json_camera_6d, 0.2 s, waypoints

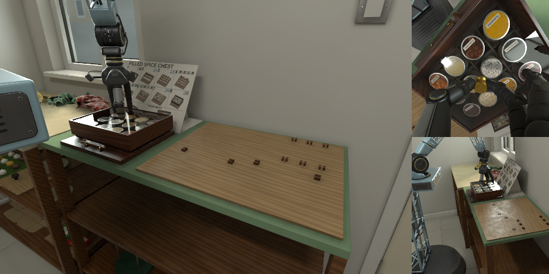R -325 -94 904, 1 93 36, -28 -34 90, 17, tips 0 -22 175, 30 96 176, 0 18 177, -30 96 175. Base. Camera 381, 0 -92 -40
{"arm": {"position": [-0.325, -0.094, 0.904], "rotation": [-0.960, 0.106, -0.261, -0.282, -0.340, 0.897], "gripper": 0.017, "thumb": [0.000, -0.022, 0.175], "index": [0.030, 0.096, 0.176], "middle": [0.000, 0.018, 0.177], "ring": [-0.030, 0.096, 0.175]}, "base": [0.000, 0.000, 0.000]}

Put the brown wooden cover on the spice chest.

{"arm": {"position": [-0.325, -0.092, 0.904], "rotation": [-0.960, 0.106, -0.261, -0.282, -0.340, 0.897], "gripper": 0.002, "thumb": [0.000, 0.007, 0.161], "index": [0.030, 0.095, 0.176], "middle": [0.000, -0.024, 0.151], "ring": [-0.030, 0.095, 0.176]}, "base": [0.000, 0.000, 0.000]}
